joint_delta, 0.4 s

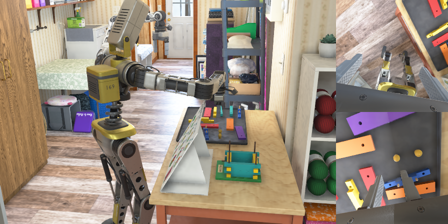R joints 78 60 -82 98 -96 89 81, 452 -311 115, -1 0 -100, -68 -73 1, 34. L joints 141 33 -110 96 -47 97 -122, 381 133 403, 0 0 -100, 0 -100 0, 110. Torso joints 471. Base. Camera -810 -1699 797, 52 78 -34, 82 -56 -3

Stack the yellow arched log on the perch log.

R503317468439473483619500 B500500500
